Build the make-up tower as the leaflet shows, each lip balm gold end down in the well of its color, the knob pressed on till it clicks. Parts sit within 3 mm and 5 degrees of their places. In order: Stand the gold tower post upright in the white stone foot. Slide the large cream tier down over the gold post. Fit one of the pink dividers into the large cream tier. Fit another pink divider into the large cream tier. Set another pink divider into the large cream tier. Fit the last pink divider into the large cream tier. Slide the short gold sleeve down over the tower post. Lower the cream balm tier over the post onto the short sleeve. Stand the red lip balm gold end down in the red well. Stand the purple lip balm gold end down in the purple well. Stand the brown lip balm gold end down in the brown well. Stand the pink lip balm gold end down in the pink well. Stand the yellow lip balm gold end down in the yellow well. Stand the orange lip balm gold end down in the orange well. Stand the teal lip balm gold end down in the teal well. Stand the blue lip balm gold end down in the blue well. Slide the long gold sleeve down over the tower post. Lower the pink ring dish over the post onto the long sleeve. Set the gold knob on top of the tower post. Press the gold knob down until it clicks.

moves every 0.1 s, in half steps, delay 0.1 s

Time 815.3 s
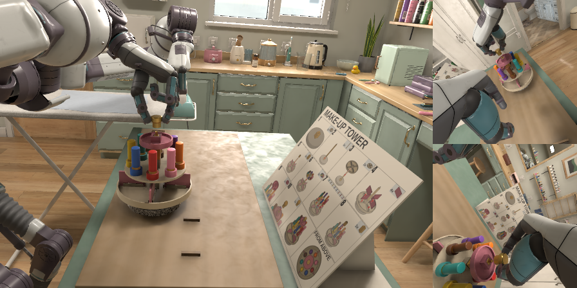C523 R472566439512586451599493512011t523535653i524578655m509555581e417522348 L476572506500600501482499598019t521470653i522415655m509445593e433568623

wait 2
R500506500
R500512498
R500512498
R500510500
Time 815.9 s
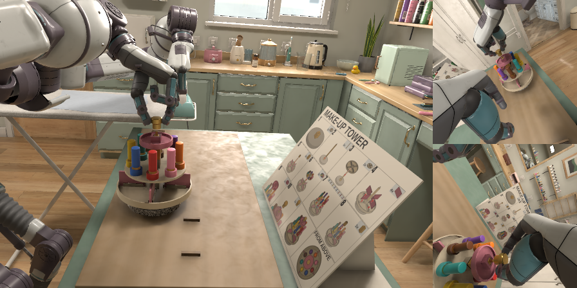C523 R472567439512586451599493512011t523535653i524578655m509555581e417523348 L476572506500600501482499598019t521470653i522415655m509445593e433568623

R500510500
R500510500
R500508500
R500506500
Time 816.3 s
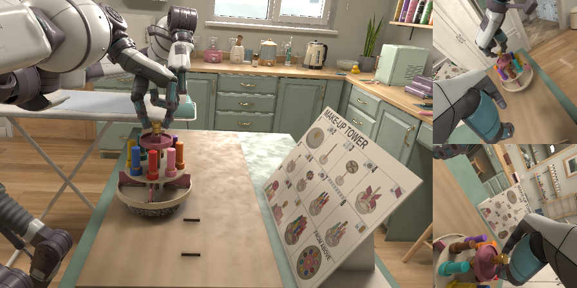C523 R472569439512587451599494512011t523535653i524578655m509555581e417524348 L476572506500600501482499598019t521470653i522415655m509445593e433568623

R500504500
hold
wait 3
R498500500
R496500502
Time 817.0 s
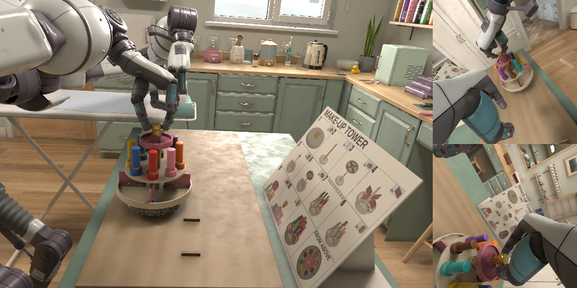C523 R472570439512587451599494512011t523535653i524578655m509555581e418524348 L476572506500600501482499598019t521470653i522415655m509445593e433568623

R496502504
R496502504
R496502504
R496502504e498492500
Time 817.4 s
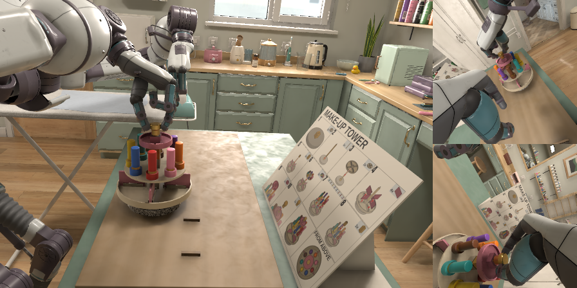C523 R471570439512586451599493512011t523535653i524578655m509555581e418524348 L476572506500600501482499598019t521470653i522415655m509445593e433568623

R496500502
hold
hold
hold
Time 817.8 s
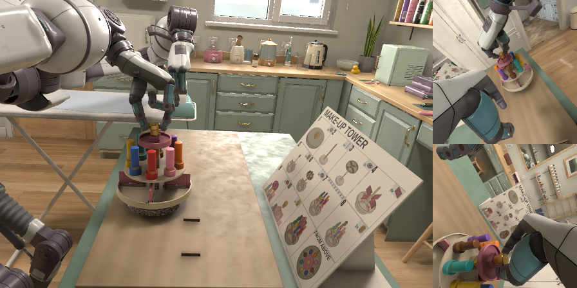C523 R470570440512586451599493513011t523535653i524578655m509555581e418523348 L476572506500600501482499598019t521470653i522415655m509445593e433568623

hold
R500500500t500503499i500497499
Rt499500500i500499500
Rt500499500i500501500
hold
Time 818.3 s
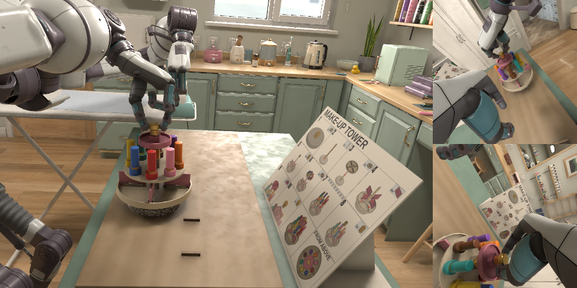C523 R470571440512586451599493512012t522534653i524578655m509555581e418523348 L476572506500600501482499598019t521470653i522415655m509445593e433568623

Rt500499500i500501500
Rt500499500i500501500
Rt500495500i499505500
Rt500492500i499510500m500501504
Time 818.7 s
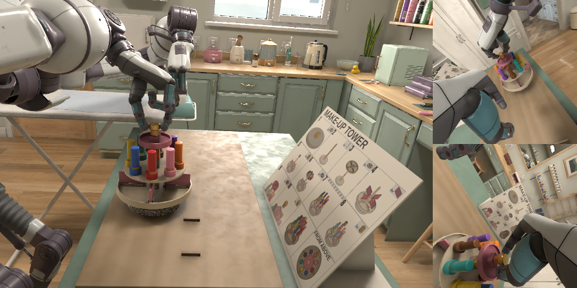C523 R470570440512587451599494512014t522533653i524580655m509555581e418523348 L476572506500600501482499598019t521470653i522415655m509445593e433568623

Rm500501505
Rt499496500i499506500m500500507
Rm500500507
Rm500499506
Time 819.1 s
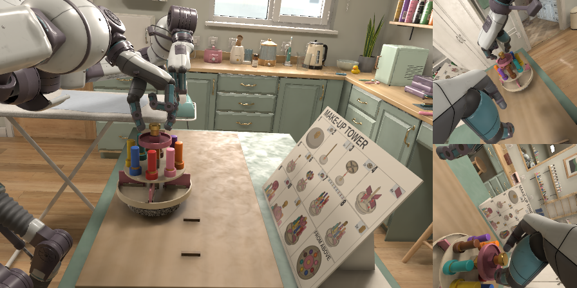C523 R470570440512587451599494512027t522526653i522590655m509555587e418523348 L476572506500600501482499598019t521470653i522415655m509445593e433568623

Rm500500503
Rm500500502
Rm500499502
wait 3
R500490502
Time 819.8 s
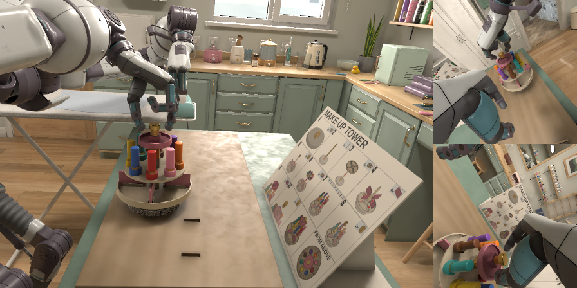C523 R470570440512586451599494512027t521525653i522590655m509554593e418523348 L476572506500600501482499598019t521470653i522415655m509445593e433568623

R498472508
R496460510504496500500
R496458506512490500500
R498464498520482500500
